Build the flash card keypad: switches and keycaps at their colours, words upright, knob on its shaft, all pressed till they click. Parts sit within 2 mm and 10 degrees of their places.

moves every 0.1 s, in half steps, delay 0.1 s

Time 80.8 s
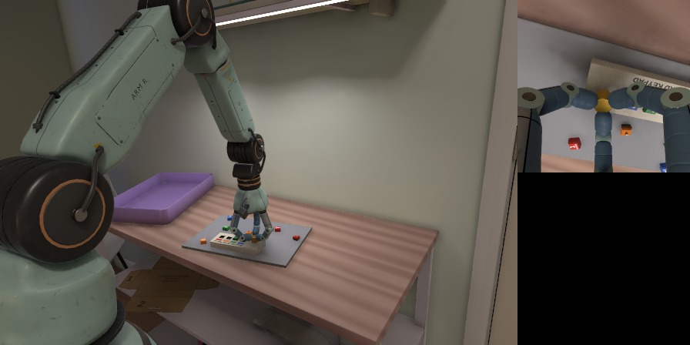C517 R489607459501600502425500566015t500484632i513507632m487507632e466475412

R500488500t500497500
R500482500t500505501i496498500m500501501
R500484500t500505501i496498501m500501501
R500490500t500505501
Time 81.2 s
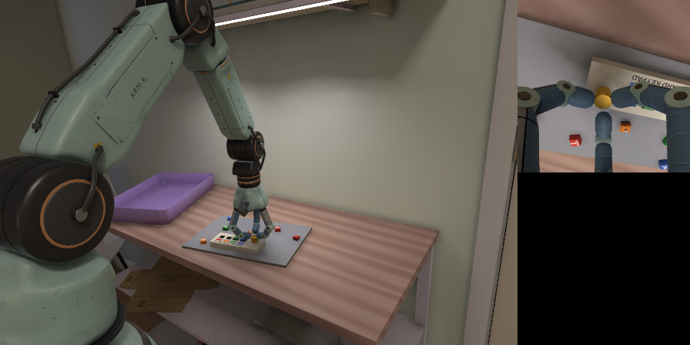C517 R489604459501600502425500566015t500485632i513507633m484509633e465473411

Rt500505500i495498500m499500500
R500502500i495498500
R500508500t500505500i495497500
R500510500t500505500i495497500
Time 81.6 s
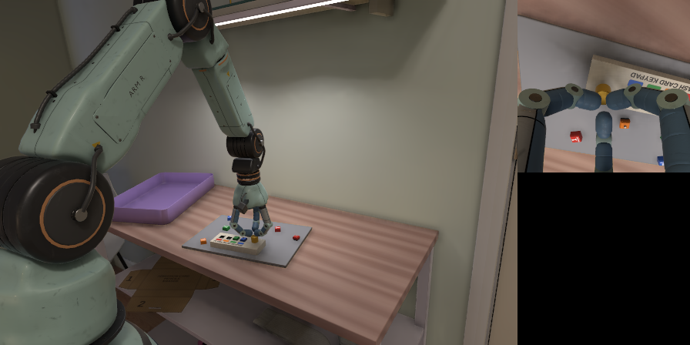C517 R489604459501600502425500566010t500490633i508505633m484509633e465473411

R500514500i496497499
R500518500t500500499i498499498m501499499
R500526500t500503498i496497497m505497498
R500530500t500505497i493495495m508496496
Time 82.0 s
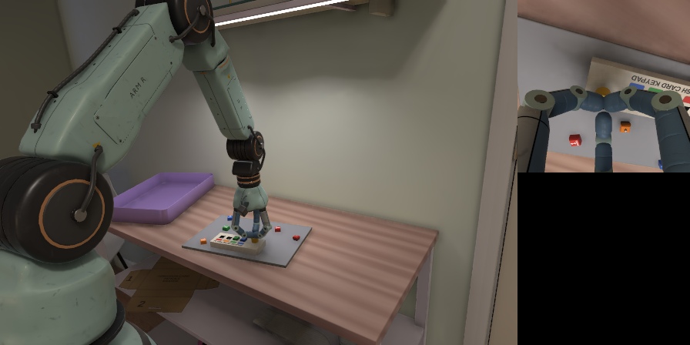C517 R489605459501600502425500566006t500492631i506504631m484509632e466474412

R500528500t500505498i492494496m509495495
Rt500502501i495496499m505498497
R500524500t500501502i496496500m504498498
hold
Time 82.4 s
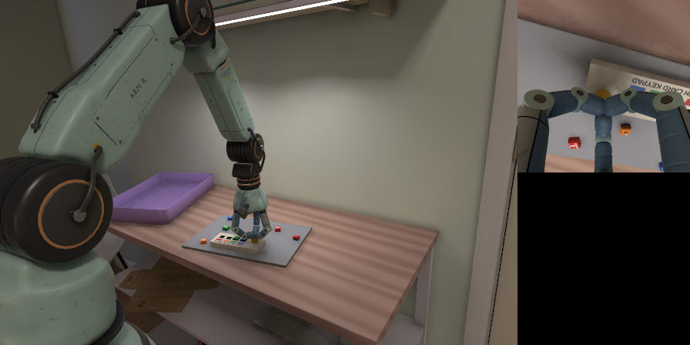C517 R488606459501600502425499566003t500494629i504504629m486508632e466474412

R500520500
R500506500498500499500
R500492500i497496500
R500488500t500498502i501499501m502500499
R498490503t500492501i507503500m498501500
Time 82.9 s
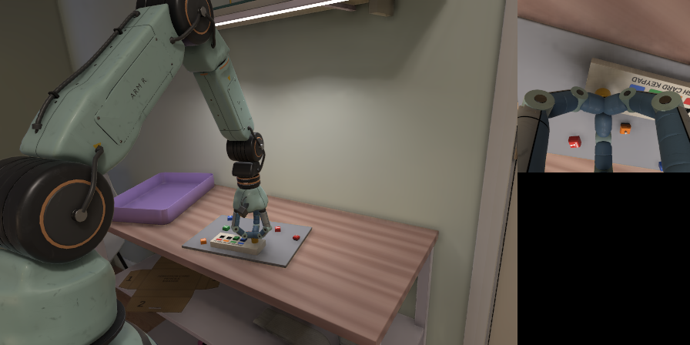C517 R489605459501600501425500566002t500493631i505504632m488507631e466473411

R496492519t500488502i512505501m495503502
R493494537500502500500t500489501i511505501m495503502
R486498557500504500500t500494500
R483502571500504500500
